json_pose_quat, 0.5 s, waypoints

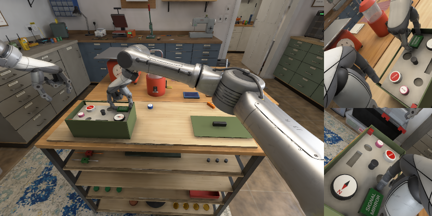R 626 207 948, -2 -8 -100, -1 100 -8, 36, tips 13 15 134, 17 86 135, 7 48 68, -11 47 60. L 560 407 1045, 0 0 -100, -88 48 0, 32, tips 13 -18 134, 16 -84 135, 7 -47 80, -11 -43 72. Base. Head 3 36. Camera 142 7 1300, 81 4 -59, 5 -100 0
{"right": {"position": [0.626, 0.207, 0.948], "rotation": [0.009, 0.003, -0.999, 0.042], "gripper": 0.036, "thumb": [0.013, 0.015, 0.134], "index": [0.017, 0.086, 0.135], "middle": [0.007, 0.048, 0.068], "ring": [-0.011, 0.047, 0.060]}, "left": {"position": [0.560, 0.407, 1.045], "rotation": [0.001, -0.510, 0.860, 0.002], "gripper": 0.032, "thumb": [0.013, -0.018, 0.134], "index": [0.016, -0.084, 0.135], "middle": [0.007, -0.047, 0.080], "ring": [-0.011, -0.043, 0.072]}, "base": [0.000, 0.000, 0.000], "head": [0.046, 0.629]}

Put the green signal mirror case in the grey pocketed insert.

{"right": {"position": [0.629, 0.199, 0.973], "rotation": [0.007, 0.000, -0.999, 0.043], "gripper": 0.022, "thumb": [0.014, 0.025, 0.134], "index": [0.016, 0.076, 0.135], "middle": [0.007, 0.047, 0.080], "ring": [-0.011, 0.043, 0.071]}, "left": {"ring": [-0.011, -0.043, 0.071]}}
